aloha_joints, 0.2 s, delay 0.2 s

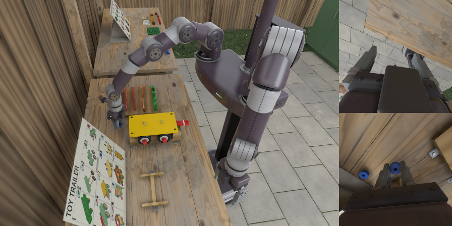R joints 0 71 29 39 0 40 -131, 566 -188 812, 0 0 -100, -75 -66 0, 28. L joints 41 24 27 108 0 20 -40, 319 412 982, 0 0 -100, 1 -100 0, 94. Torso joints 809. Base. Camera 673 668 1693, -31 -65 -69, -91 41 3
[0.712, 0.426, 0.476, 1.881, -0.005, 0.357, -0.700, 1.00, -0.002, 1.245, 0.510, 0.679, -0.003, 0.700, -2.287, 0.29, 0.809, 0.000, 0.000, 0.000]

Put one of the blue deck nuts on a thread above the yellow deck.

[0.713, 0.425, 0.476, 1.881, -0.005, 0.356, -0.701, 1.00, -0.060, 0.792, 0.661, 0.992, -0.005, 0.696, -2.236, 0.19, 0.809, 0.000, 0.000, 0.000]
